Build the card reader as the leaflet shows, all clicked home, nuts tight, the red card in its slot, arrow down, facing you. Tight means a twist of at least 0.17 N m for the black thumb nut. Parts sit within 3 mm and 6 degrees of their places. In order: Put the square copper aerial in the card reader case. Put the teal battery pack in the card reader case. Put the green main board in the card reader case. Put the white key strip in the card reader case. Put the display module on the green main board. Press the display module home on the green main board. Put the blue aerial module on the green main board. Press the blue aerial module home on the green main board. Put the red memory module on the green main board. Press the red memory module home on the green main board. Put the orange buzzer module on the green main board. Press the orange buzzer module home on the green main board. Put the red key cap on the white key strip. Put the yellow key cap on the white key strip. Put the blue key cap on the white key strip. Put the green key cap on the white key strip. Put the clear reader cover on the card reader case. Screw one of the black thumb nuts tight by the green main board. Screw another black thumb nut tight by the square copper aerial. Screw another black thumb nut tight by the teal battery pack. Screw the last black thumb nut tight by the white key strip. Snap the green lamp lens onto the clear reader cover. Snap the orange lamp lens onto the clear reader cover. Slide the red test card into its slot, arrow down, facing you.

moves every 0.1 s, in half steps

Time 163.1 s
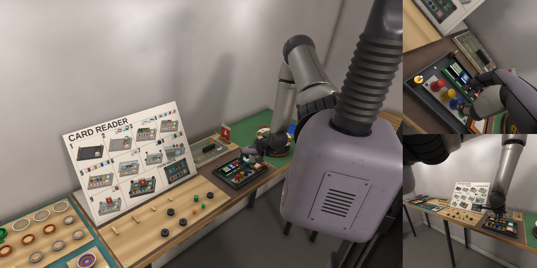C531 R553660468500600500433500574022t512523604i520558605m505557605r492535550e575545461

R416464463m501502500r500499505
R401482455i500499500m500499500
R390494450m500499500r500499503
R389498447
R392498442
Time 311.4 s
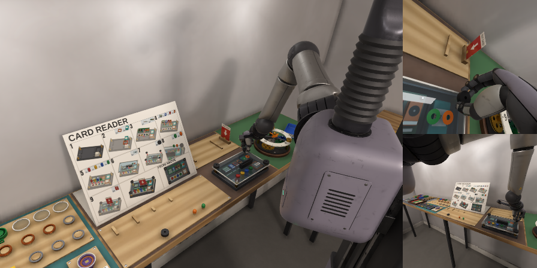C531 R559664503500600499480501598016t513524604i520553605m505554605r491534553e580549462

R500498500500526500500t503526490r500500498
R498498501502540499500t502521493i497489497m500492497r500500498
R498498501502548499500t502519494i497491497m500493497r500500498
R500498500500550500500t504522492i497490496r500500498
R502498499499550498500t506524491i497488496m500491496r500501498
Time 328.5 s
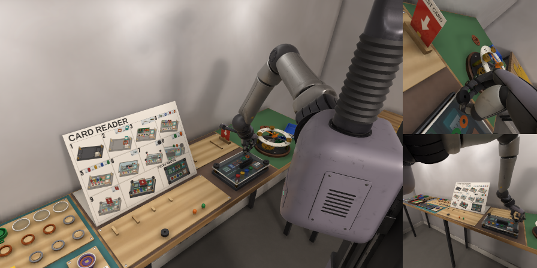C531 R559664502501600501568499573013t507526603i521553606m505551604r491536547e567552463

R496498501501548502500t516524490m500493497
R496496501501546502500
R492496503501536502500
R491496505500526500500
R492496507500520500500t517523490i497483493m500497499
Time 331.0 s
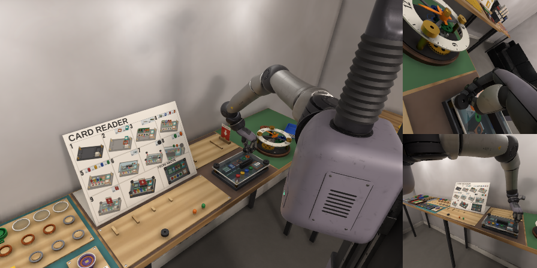C531 R560663502502600500590498457000t502545597i518546605m504548605r491536547e564569464

R487498506501550502500i499486494
R487498504503550503500
R487498506503548503500t512508497
R487498506503550501500
R487498506503544501500m498487494
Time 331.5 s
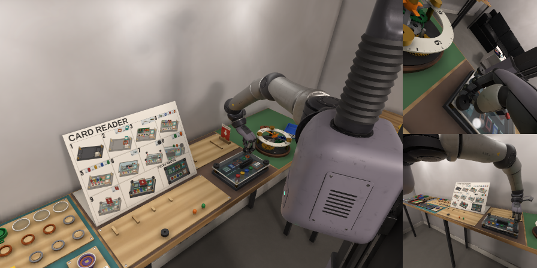C531 R560664502502600499569498427000t503549596i520543605m507548605r491536547e563575464

R487496506t512507498
Rm497486493
R487496506501504502500
hold
hold
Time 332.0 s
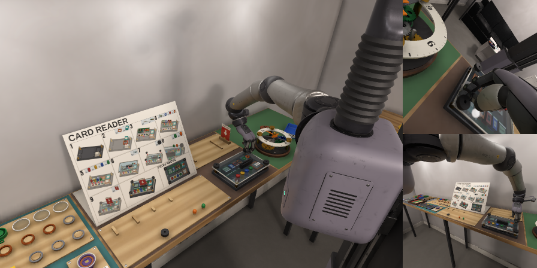C531 R560663502502600499562498421000t504551596i521543605m509549606r491536547e563578463

hold
R487488506
R487480506
R489474504i496488495
R488470502
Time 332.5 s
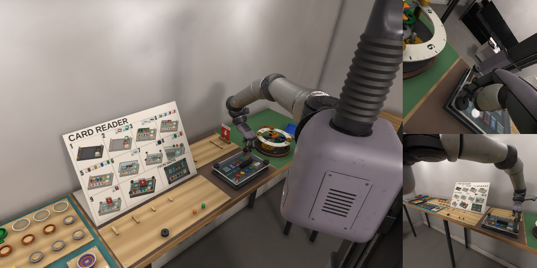C531 R560662502502600499562498421000t505551596i520543605m509550607r491536547e564576464

R487476500
Rm495484492
Rt510505498i500497499
hold
R501498497t512506498
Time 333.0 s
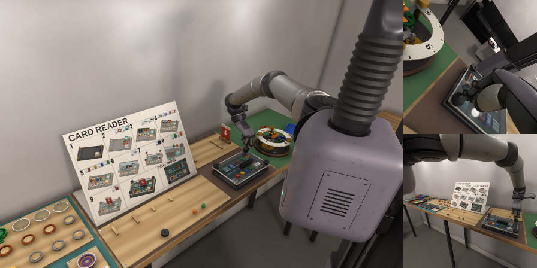C531 R558659503501600500562499422000t501549596i517531600m505547606r491536547e565573464

R501498497500484500500t511501500i501503502m500491495r500499501
R499498498500462500500t510487504i503514504m500502498r500499504
R501498497500442500500t509473506i503525505m500512500r500498507
R501496496500434500500t508470506i503524503m500515501r500499506
R501498496500432500500t506478504i501517501m500511501r500499505
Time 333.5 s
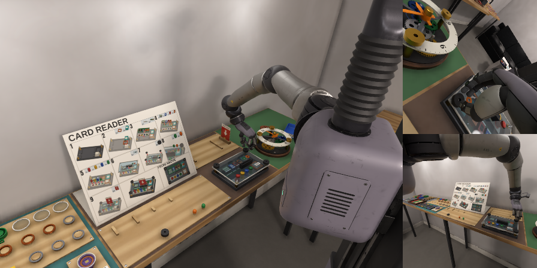C531 R559659503501600500581499442013t509528602i520552605m506556606r491534553e566569464

R501498497501432502500i500508500
R501498497501432502500t502496501
R503498497500434500500t501499501
R501498497500434500500
R501498497500434500500t500501501m499499499
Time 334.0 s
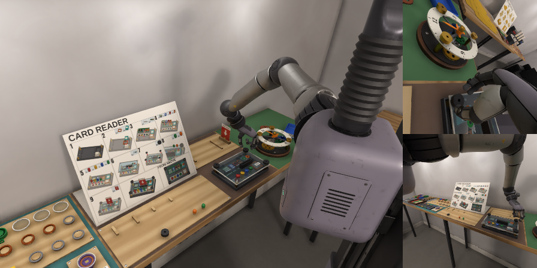C531 R559659503500600500600500494030t512518604i520560605m506561606r491534555e570562465

R499498498498432501500e518472498
R499498498500432500500
R499498498500432500500
R499498498500434500500
R501498497500434500500
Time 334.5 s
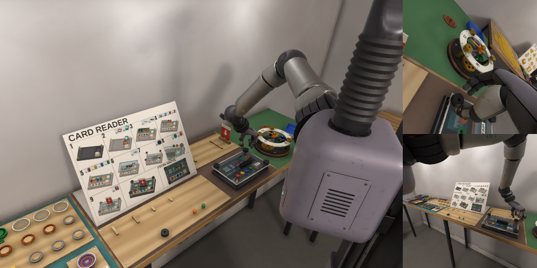C531 R559659503500600500590500544028t512519604i520560605m505560605r491534555e574556464

R501498497500434500500
R501506496500448500500
R499514498
R499520498
R500522500
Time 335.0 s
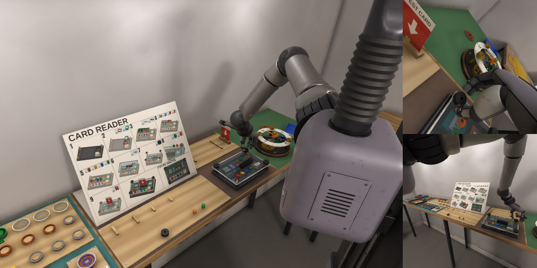C531 R559662503500600500574500567028t512519604i520560605m505560605r491534555e574554464

R499516498
R499506498501500502500
hold
hold
hold
R500500500t500504500i500496500m500495500
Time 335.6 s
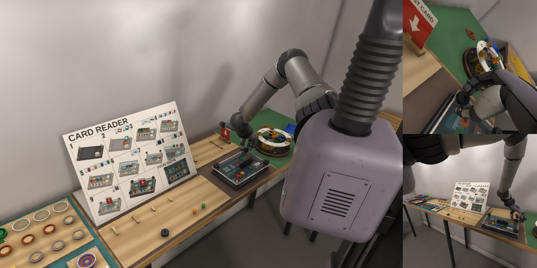C531 R559663503500600500574500567028t512519604i520560605m505560605r491534555e575555464

R498500501
Rt500504500i499495500m500495500
R499498498500502500500t500499500i499495500m500495500
R499498498500516500500i500495500m500495500
R499500498500532500500i500501500m500495500
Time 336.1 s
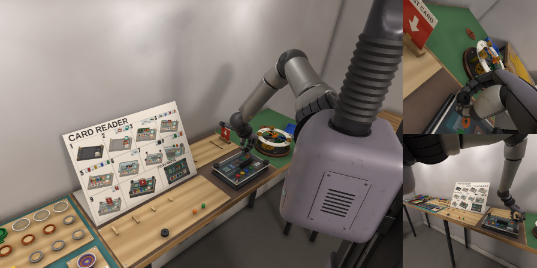C531 R559663503500600500576500565021t512520604i520554606m505553606r491534555e575556464

R499500498500544500500t501506499i500498499m500498499
R499498498500548500500t502516497i499494498m500494497r500500498
R497498499500550500500t503524492i498489496m500489494
R499498498500550500500t504525491i498489496m499486493r500500497
R499498498500550500500t506525491i498489497m499483492
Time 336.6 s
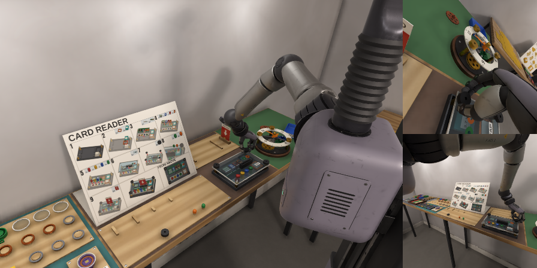C531 R559664503500600500592500539018t509523604i520552604m506556606r491534554e573560465

R501498496500548500500r500500498
R500498494498540501500t511525491m498481491r500500498
R500498494498530501500i499491497r500500498
R500498494498522501500
R501498496500494500500t516525491m496482492r500501498
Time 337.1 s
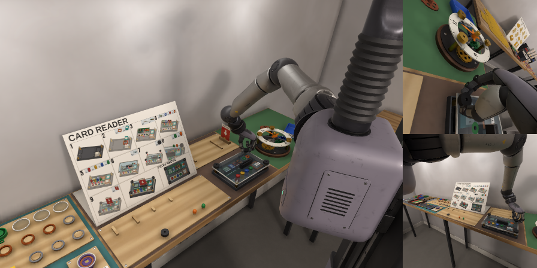C531 R559664503500600500600500509017t504524603i520549605m509557607r491534550e570563465

hold
Rt518526490i498493497m496479490r500501498
hold
Rt518526490r500501498
Rt510515496i499495498m497487495r500500499
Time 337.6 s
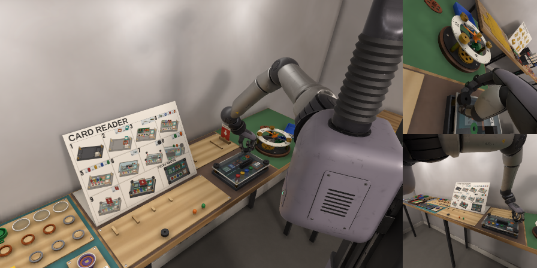C531 R559664503501600500599499516018t506523604i520550605m509557607r491536547e570563465

Rt500501500i500499500m499499500r500500501
Rt499499500i500501500m499502500
Rt499498500i500502500m500503500
Rt500497500i500503500m500504500
Rt502495500i500507500m500505499r500499501
Rt505496500i500507500m498502499r500499504
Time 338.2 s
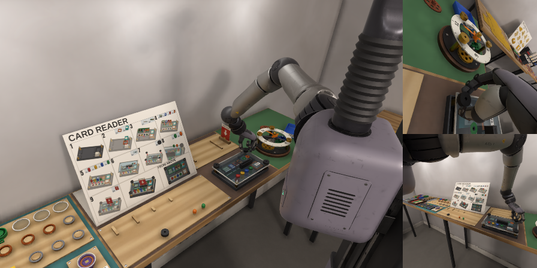C531 R559664503500600500599500515026t505519604i520554605m508561607r491535549e570563465

Rt506499500m498500499r500499505
Rt505501500m498498499r500499505
hold
R497488497t502501500r500500502
R492468490
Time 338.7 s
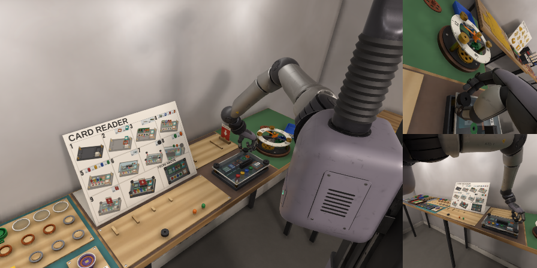C531 R559663503500600500599500515029t511518604i520560605m506560605r491534555e570563465

R480454471502496499500
R462454443502492499500
R444466415500484500500
R430480399500474500500
R423492391500464500500
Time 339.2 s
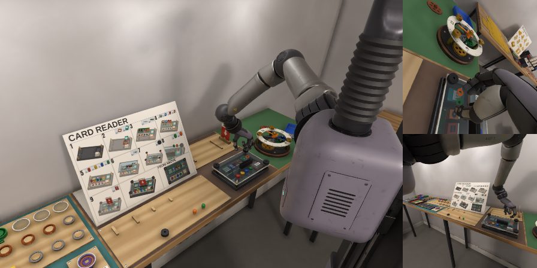C531 R550656491500600500597500523029t512519604i520560605m506560605r491534555e571555464

R422496387500458500500
R422498387498456501500
R422498387498456501500
R422500387498456501500
R423500385498456501500
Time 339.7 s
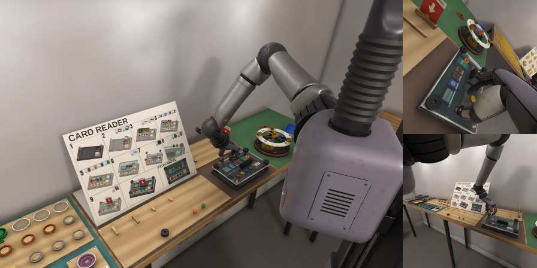C531 R533655467500600501585500553029t512519604i520560605m506560605r491534555e555551460

R421500385498454501500
R421498385500454500500
R422498387500454500500
R422498387498456501500
R424498386498456501500
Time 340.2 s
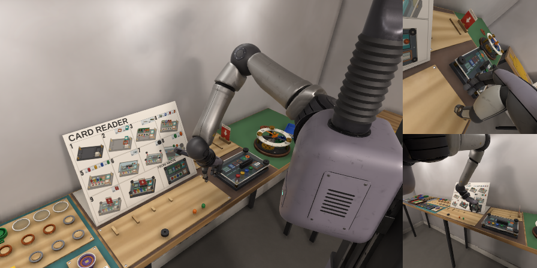C531 R516655442500600500562500579029t512519604i520560605m506560605r491534555e534551449

R424498386498456501500
R424498386500456500500
R421500385498454501500
R421500385498454501500
R422500387498454501500
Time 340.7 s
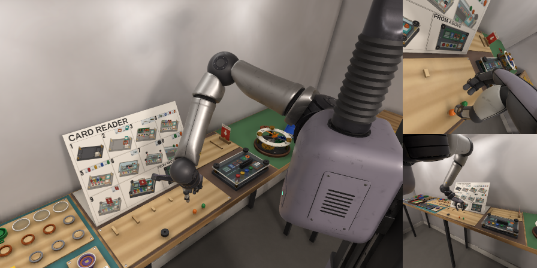C531 R499656418500600500532500595029t512519604i520560605m506560605r491534555e518553432

R424500388501458502500
R428506393501464502500
R437518407501472502500
R454536433498482501500
R474540460498490501500
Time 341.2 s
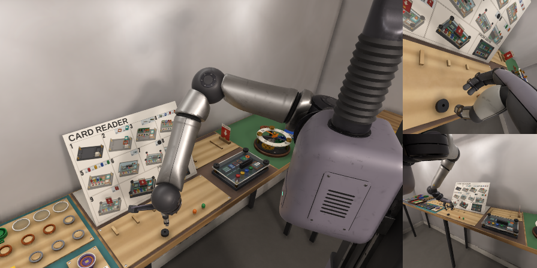C531 R484658397500600500507500600029t512519604i520560605m506560605r491534555e509560415

R490528482
R498512494
hold
hold
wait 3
R501498502
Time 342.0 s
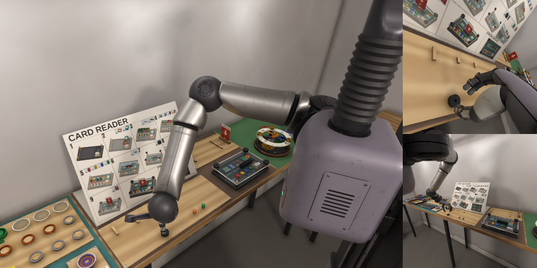C531 R483662394500600499505501600029t512519604i520560605m506560605r491534555e508563413

hold
hold
R502500499
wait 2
R503510497502500499500t501499500i500501500m500501500
R503522497
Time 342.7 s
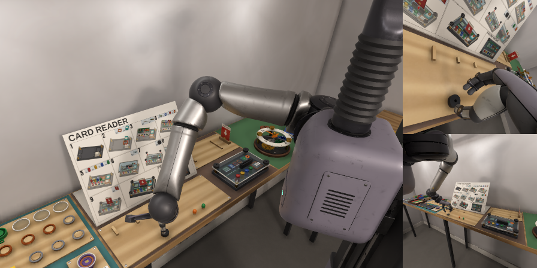C531 R483663395500600500505500600030t512518604i520560605m506561605r491534555e508563413

R503532497502498499500
R501532497
R502528499
R502522499
R502514499
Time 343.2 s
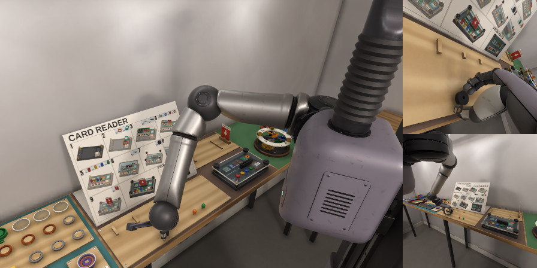C531 R483669395500600500505500600031t513518604i520561605m506561605r491534555e507568411

hold
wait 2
Rt500503500i500497500m500496500
Rt500504500i500496500m500495500
Ri500496500m500495500
Rt500503500i500496500m500495500
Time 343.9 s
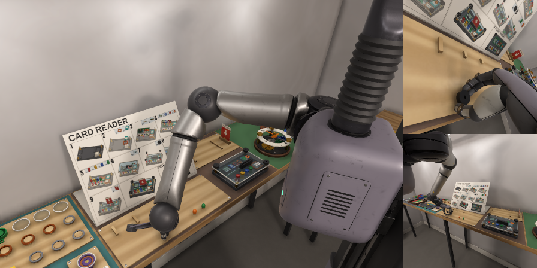C531 R483670395500600500505500600024t513521604i520557605m506557605r491534555e507569411

Rt500503500i500496500m500495500
Ri500496500m500495500
Rt500498500i500495500m499500500
Rt500503500i499499500m499498499
Rt501510498i499498499m499496498r500500498
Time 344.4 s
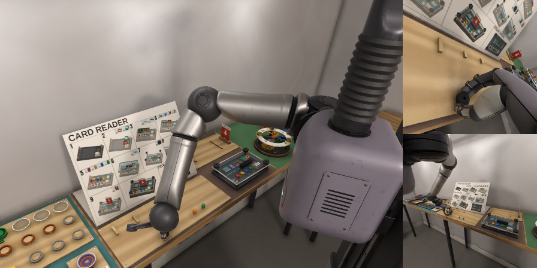C531 R483670395500600500505500600021t513520604i520553606m505553605r491534555e507569411

Rt501514497i499497499m500494498
R499496498t501510498i499497499m500495498r500500497
R499484498t500510498i499495499m500494498
R500466500r500500498
R506442506m500493498r500500498
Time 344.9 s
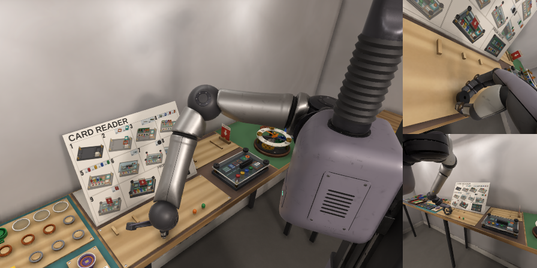C531 R483668395500600500504500600018t513523604i520554605m505553605r491534552e507567411

R513428519500496500500t500511497r500500498
R529434547500486500500r500500498
R545452576500478500500i500495498r500501498
R558474598502470499500t501513496i500494498m500493497r500501498e541448579
R565488607500468500500t501514496m500492497r500501498e548456581
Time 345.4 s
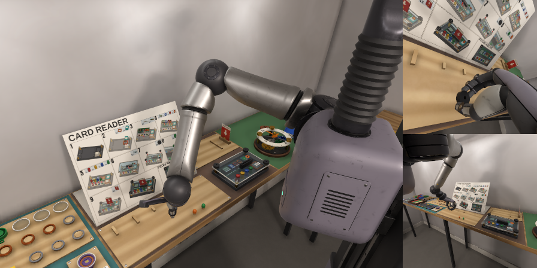C531 R489656406500600500493500600018t513523604i520553605m505553606r491535549e512554422

R567496610500466500500i499494498e554462579
R569498610500466500500r500501499
R569498610502464499500r500501499
R569498610502464499500
R570498607502464499500
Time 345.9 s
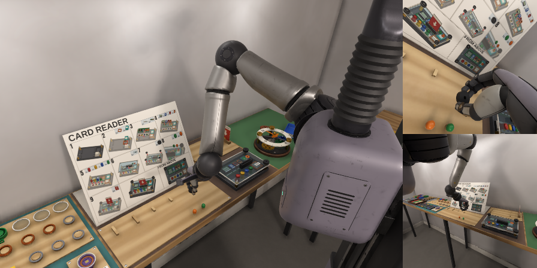C531 R504656431500600500467499594017t513523604i520553605m506553606r491536547e525546439

R575498603500466500500
R588498586500464500500
R603498569500464500500e597488562
R617500545502464499500e597494556
R619500527502468499500
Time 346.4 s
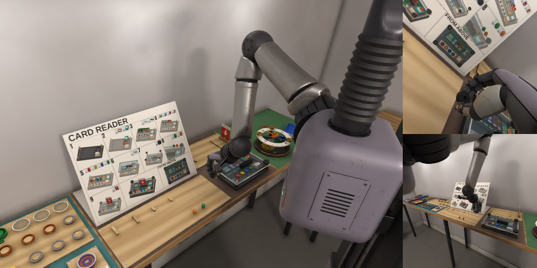C531 R524656450500600500443500582017t513523604i520553605m506553606r491536547e545542453

R613504515500474500500
R596508508500482500500
R571516505500490500500
R546524504
R524520502
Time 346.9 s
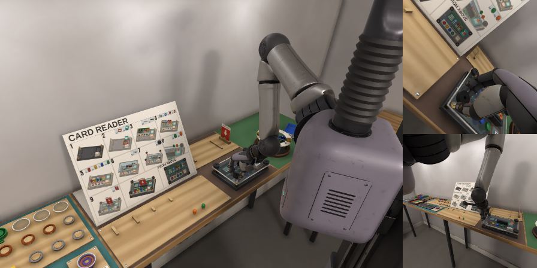C531 R542658452500600500433500574017t513523604i520553605m506553606r491536547e557545459

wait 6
R497498499
hold
hold
R497500499
R497502499
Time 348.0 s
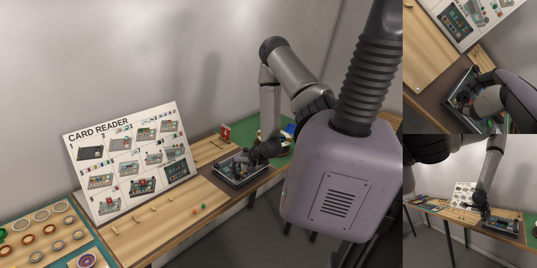C531 R544660452500600500433500574017t513523604i520553605m506553606r491536547e557546459

R500506500
R500508500
R499510498
R499510498
R499510498t502514496i499495499m499491496
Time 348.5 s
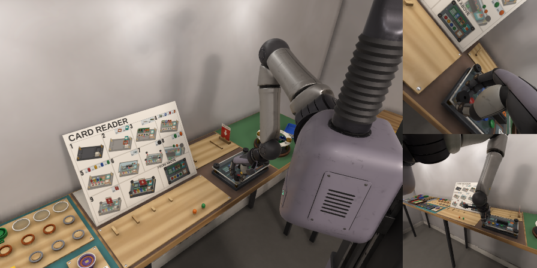C531 R544662453500600500433500574017t513523604i520553605m506553606r491536547e558548460

R499508498
hold
R499502498
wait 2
Rt500511497i499496499m500495498
R496500499t500504499i500499499m500498499
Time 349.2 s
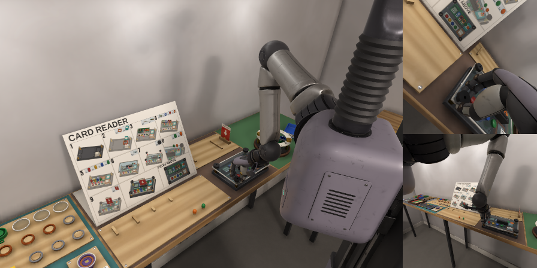C531 R544663452500600500433499574017t513523604i520553605m505552605r491536547e558550460

R480500498t500499500i500501500m500501500
R464498499500498500500t500498500i500502500m500502500
R456498506t501498500i500504500m500504500
R459498516t501499499i500505500m500504500e492490496
R471498527500500500500t501502499m500503500
